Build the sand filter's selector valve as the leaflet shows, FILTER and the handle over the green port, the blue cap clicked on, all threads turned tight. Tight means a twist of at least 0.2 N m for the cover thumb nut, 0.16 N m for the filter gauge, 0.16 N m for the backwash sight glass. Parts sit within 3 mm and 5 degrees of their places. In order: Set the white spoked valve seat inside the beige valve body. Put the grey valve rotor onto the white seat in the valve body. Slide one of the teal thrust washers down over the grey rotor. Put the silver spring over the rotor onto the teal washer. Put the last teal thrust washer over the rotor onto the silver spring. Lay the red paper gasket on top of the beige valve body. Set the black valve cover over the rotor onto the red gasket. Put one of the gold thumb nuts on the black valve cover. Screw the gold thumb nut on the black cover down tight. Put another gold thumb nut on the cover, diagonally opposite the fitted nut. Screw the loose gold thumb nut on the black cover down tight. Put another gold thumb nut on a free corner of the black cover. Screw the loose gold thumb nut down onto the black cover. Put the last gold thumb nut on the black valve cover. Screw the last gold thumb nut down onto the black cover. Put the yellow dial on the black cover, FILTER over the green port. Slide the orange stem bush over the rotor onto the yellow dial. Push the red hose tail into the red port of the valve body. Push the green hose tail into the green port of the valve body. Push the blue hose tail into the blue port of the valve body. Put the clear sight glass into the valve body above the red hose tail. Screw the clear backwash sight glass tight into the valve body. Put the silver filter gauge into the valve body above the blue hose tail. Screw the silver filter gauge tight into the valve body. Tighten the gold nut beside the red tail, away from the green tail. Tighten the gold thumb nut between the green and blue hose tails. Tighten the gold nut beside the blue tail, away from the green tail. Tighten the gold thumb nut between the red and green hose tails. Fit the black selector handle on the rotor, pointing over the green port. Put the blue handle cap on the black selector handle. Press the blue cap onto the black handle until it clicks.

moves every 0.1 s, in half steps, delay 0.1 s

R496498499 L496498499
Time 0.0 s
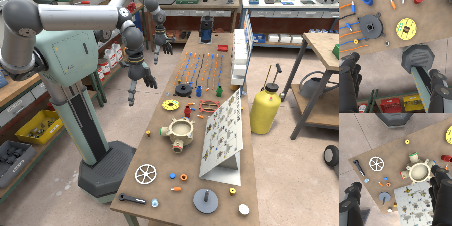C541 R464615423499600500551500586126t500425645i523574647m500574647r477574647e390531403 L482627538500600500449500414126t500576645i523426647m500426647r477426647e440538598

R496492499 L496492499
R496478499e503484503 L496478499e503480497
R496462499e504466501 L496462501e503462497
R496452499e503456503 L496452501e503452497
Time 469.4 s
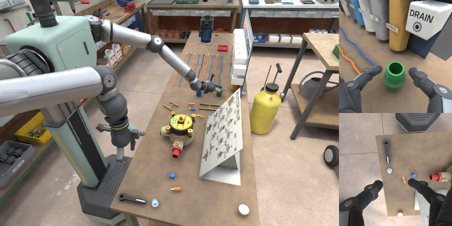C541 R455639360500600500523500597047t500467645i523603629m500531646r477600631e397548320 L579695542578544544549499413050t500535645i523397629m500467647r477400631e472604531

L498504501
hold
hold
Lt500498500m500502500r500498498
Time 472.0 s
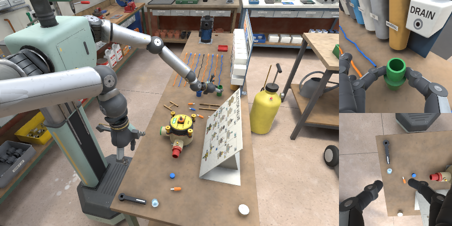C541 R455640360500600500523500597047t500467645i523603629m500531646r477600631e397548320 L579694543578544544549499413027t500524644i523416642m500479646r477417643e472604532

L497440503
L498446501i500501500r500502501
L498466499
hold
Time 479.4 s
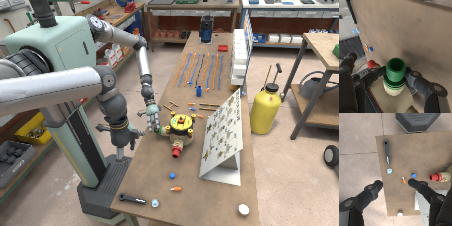C541 R455639360500600500523500597047t500467645i523603629m500531646r477600631e397548320 L473697448525561425516574565026t500523644i523422646m500479646r477422645e443617569

L505496495t500483494m500525490
L503496497t500501500m500501500
Lm500500501
Lm500499500
L501498498t500499500m500499500
Lt500499499
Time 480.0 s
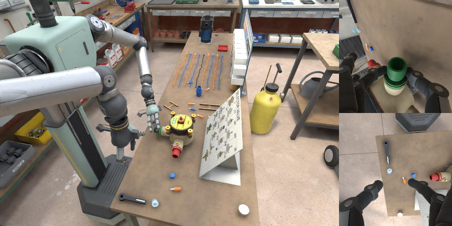C541 R455640360500600500523500597047t500467645i523603629m500531646r477600631e397548320 L473696448526561425516574565031t500526645i523422646m500478647r477422645e443617569

Lt500503500i500498499m500495500r500498499
Lt500507500i500487493m500492500r500488493
Lt500508500i500481489m500492500r500483491
Lt500508500i500482488r500484490
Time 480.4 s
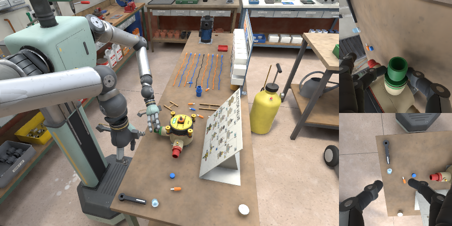C541 R455640360500600500523500597047t500467645i523603629m500531646r477600631e397548320 L473696447526560425516574565037t500529645i523420644m500474646r477420644e443617569

Lt500503500r500486490
Lt500500501i500495496r500494495
L497496505t500500501i500492493m500498500r500496497
L497478526t500501500
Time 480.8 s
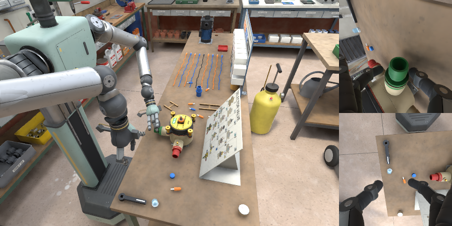C541 R455640360500600500523500597047t500467645i523603629m500531646r477600631e397548320 L473696447526560425516574565048t500535645i523405636m500469646r477404635e443617569

L500462549501500496500t500500499i500496497r500496497
L512460565510506484500i500496497r500496496e489444543
L527466571520514472500r500496496
L538476568531520460500
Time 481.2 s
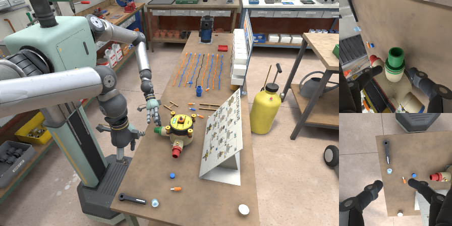C541 R455640360500600500523500597047t500467645i523603629m500531646r477600631e397548320 L474690457528562426520571567049t500534645i523399631m500468646r477401633e440609576

L543484565539524452500r500498498
L544486561544528451500
L546488562545530454500
L547490564547530454500r500495495
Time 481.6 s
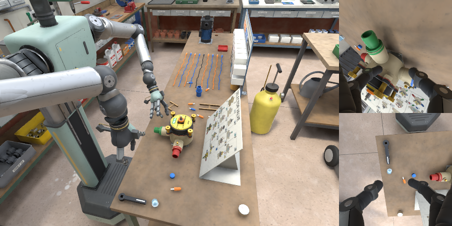C541 R455640360500600500523500597047t500467645i523603629m500531646r477600631e397547320 L484686471538569439552539576049t500534644i523398630m500468646r477403634e438600581

L549492564550530457500
L549490564552532460500
L548490560553532464500
L550492563554534468500
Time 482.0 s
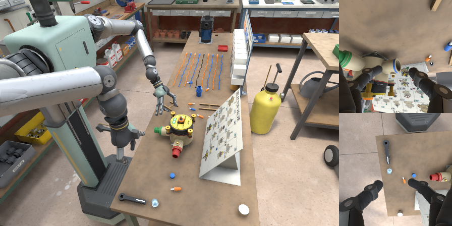C541 R455640360500600500523500597047t500467645i523603629m500531646r477600631e397547320 L495684485549575455574492566049t500534644i523398630m500468646r477403634e438595584

L550490563557534471500
L548490562558534474500e516484494
L548492562558534476500
L550492563559534480500
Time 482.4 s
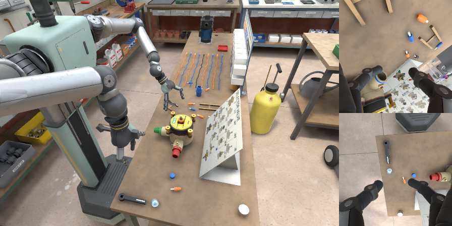C541 R455640360500600500523500597047t500467645i523603629m500531646r477600631e397547320 L506683499556578474581453534049t500534644i523398630m500468646r477402634e439592584

L548492562562534483500
L548490562561534487500
L550492563563534489500
L550492561564534494500
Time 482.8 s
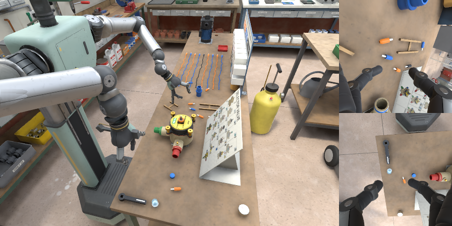C541 R455640360500600500523500597047t500467645i523603629m500531646r477600631e397547320 L517681514562578494577437487049t500534644i523398630m500468646r477402634e442590582

L550492561565534496500
L550490563562532500500e528492478
L550492563565532503500e534492474
L550492563566530507500
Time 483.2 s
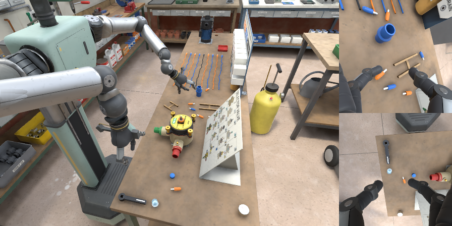C541 R455640360500600500523500597047t500467645i523603629m500531646r477600631e397547320 L528680528566574514566453442049t500534644i523398630m500468646r477402634e447588579

L545496557562528510500
L542498554553524510500
L535504546542516507500
L523516531524508504500
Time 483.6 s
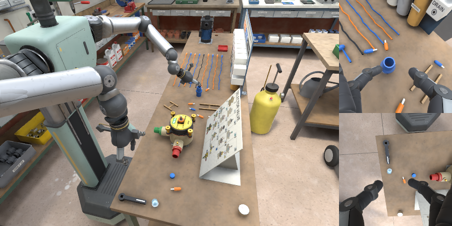C541 R455640360500600500523500597047t500467645i523603629m500531646r477600631e397548320 L539679541566568532552489415049t500534644i523398630m500468646r477402634e453587574

L509526513
L499518504
hold
hold
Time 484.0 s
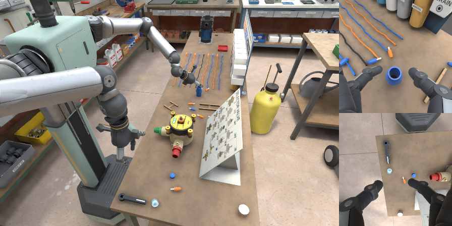C541 R455640360500600500523500597047t500467645i523603629m500531646r477600631e397548320 L542683545566566537549500413049t500534644i523398630m500468646r477402634e455589571

hold
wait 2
L501498498
hold
L499498498
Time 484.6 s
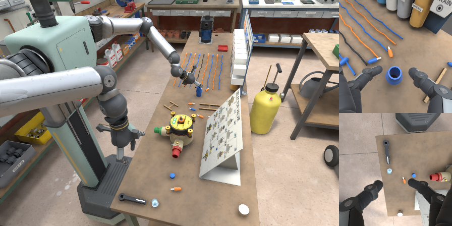C541 R455640360500600500523500597047t500467645i523603629m500531646r477600631e397548320 L542683545566566537549499413049t500534644i523398630m500468646r477402634e455589571

hold
hold
hold
L498518501
L499538504
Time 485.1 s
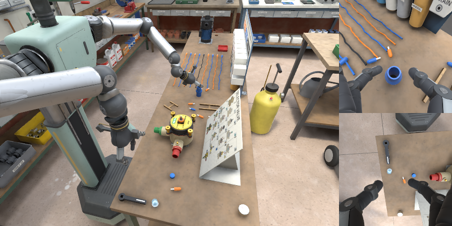C541 R455640360500600500523500597047t500467645i523603629m500531646r477600631e397548320 L542684545566566537549499413049t500534644i523398630m500468646r477402634e456589571

L501548504
L501546504
L499532502
L498516501
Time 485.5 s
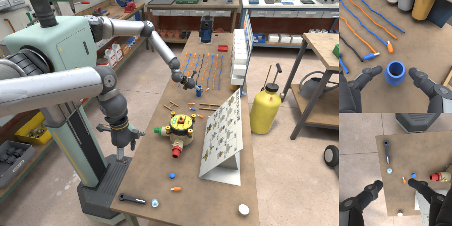C541 R455640360500600500523500597047t500467645i523603629m500531646r477600631e397548320 L543694545566566537549499413049t500534644i523398630m500468646r477402634e457593567

hold
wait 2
L498498499t500497500i500499499m500503500
Lt500494500m500507500
L498500499t500490500m500510500
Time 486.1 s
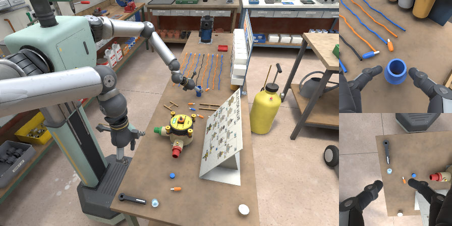C541 R455640360500600500523500597047t500467645i523603629m500531646r477600631e397548320 L542696546566566537549499413049t500534644i523398630m500468646r477402634e458594567

Lt500489500m500511500
Lt500495500m500503500
Lt500495499i500499499m500508498r500496497
Lt500489497i500502502m500519493r500499499
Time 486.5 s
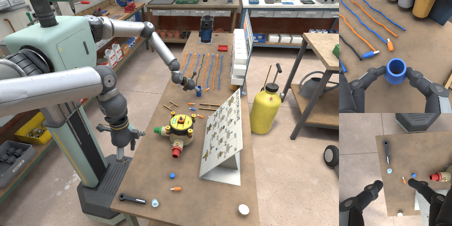C541 R455640360500600500523500597047t500467645i523603629m500531646r477600631e397548320 L542696545566566537549499413031t500525645i523399631m500476647r477402634e458594566

Lt500482493i500505504m500530487r500502502
Lt500485494i500507506m500524490r500506505
Lt500483494i500508506m500524490r500506505
Li500506505r500506505
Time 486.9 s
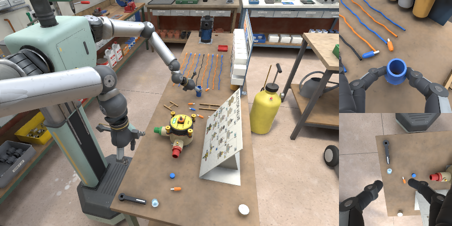C541 R455640360500600500523500597047t500467645i523603629m500531646r477600631e397548320 L542696546566566537549499413027t500524644i523403634m500479646r477403634e458594566

Li500506504r500505504
Lr500504503
hold
hold
